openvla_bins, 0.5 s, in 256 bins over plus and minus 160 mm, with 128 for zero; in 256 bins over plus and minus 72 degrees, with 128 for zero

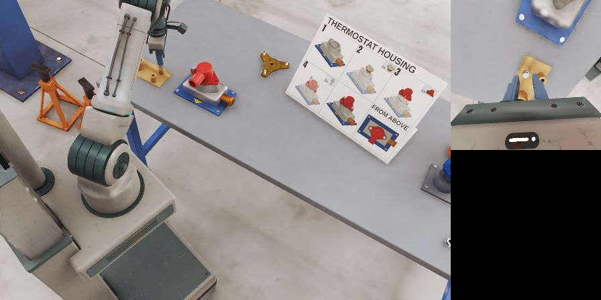R -224 -320 1470, -2 54 84, -4 84 -54, 25. Base. Camera 1144, 2 -54 -84

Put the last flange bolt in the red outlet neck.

128 135 141 128 128 128 57 128 128 128
